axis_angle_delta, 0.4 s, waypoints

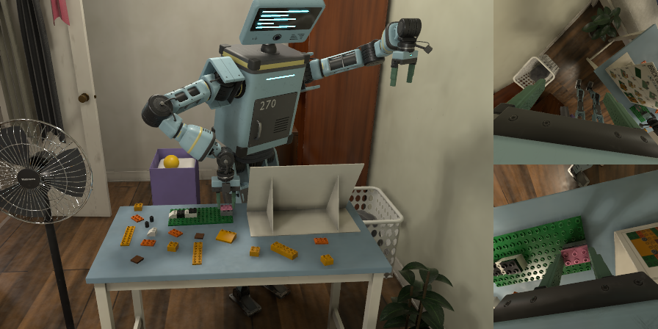R 224 -388 47, 0 0 -100, 56 83 0, 47. L 530 281 512, 0 0 -100, 0 -100 0, 110. Base. Camera 1421 -1270 828, -71 59 -38, 64 77 0

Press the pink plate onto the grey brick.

right position: -0.1 0.0 -0.8; rotation: 0.60 -0.22 0.77 0.1; gripper: 3.7
left position: 0.0 0.0 0.0
base: 0.0 0.0 0.0
